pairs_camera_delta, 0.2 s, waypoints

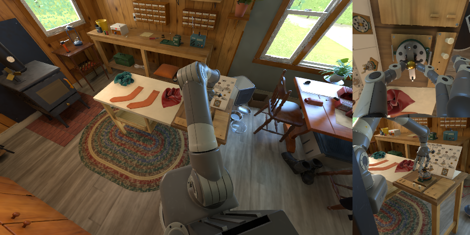R 241 -104 1037, 0 61 79, -39 73 -56, 25, tips 0 -25 176, 30 106 170, 0 23 177, -30 106 170. Base. Camera 895, 0 -61 -79

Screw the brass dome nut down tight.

position x=+0 y=+0 z=+0 rotation rx=+0.0 ry=-6.3 rz=-8.2 grip=+2 thumb thumb_x=+0 thumb_y=+0 thumb_z=+0 index index_x=+0 index_y=+14 index_z=-9 middle middle_x=+0 middle_y=+0 middle_z=+0 ring ring_x=+0 ring_y=+14 ring_z=-9 | base forward=+0 left=+0 turn_left=+0.0
